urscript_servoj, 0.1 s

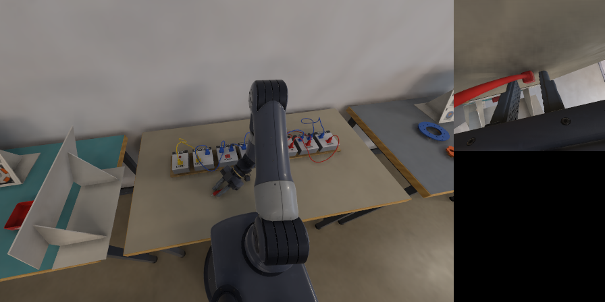R joints 7 68 104 56 62 8, 328 131 18, -33 78 -53, -92 -38 1, 28. Torso joints 574. Base. Head -10 54. Camera 13 141 770, 58 -10 -81, -18 -98 0
servoj([0.1292, 1.1848, 1.8168, 0.9764, 1.0867, 0.1417])
rq_move(190)
set_torso([0.574])
set_base([0.000, 0.000, 0.0000])
set_head([-0.1760, 0.9430])

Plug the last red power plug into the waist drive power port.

servoj([0.1271, 1.1904, 1.8144, 0.9811, 1.0838, 0.1385])
set_base([0.000, 0.000, 0.0001])
set_head([-0.1743, 0.9434])
